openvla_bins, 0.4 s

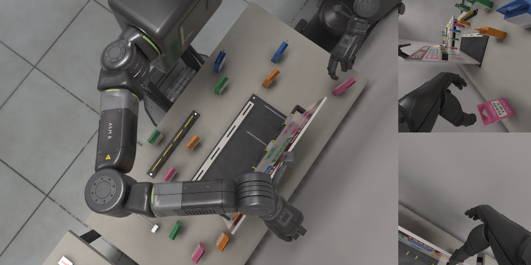R 201 195 813, -1 13 99, 81 59 -7, 96, tips 15 -12 123, 21 106 124, 4 106 125, -13 107 122, -28 104 102. L 517 -229 1160, 39 59 70, 77 -63 9, 69, tips 15 -5 124, 24 -89 125, 6 -89 125, -9 -40 66, -21 -39 59. Base. Camera 1302, 0 -13 -99

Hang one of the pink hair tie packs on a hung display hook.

128 128 128 128 128 128 255 128 128 128 128 128 128 128 128 128 128 128 128 128 128 128 150 127 148 127 130 133 184 128 128 128 128 128 128 128 128 128 128 128 128 128 128 128 128 128 128
